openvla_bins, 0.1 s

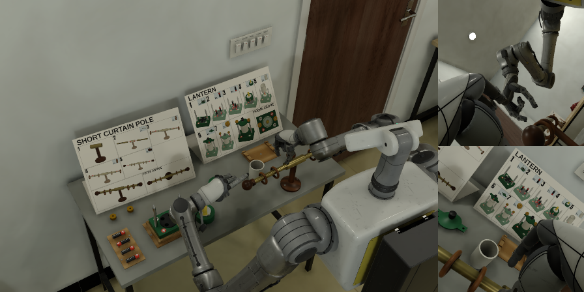R 238 41 1790, -1 73 69, -54 -58 61, 21, tips 14 25 134, 17 77 135, 7 47 80, -11 44 71. L 64 145 1734, 65 -12 75, -52 65 55, 74, tips 9 10 133, 16 -112 134, 6 -47 80, -11 -44 71. Base. Camera 1441, 1 -73 -68

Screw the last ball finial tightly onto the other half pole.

128 127 127 128 128 128 52 128 128 128 128 128 128 128 128 128 128 128 128 128 128 128 128 128 128 181 128 128 128 128 128 128 128 128 128 128 128 128 128 128 128
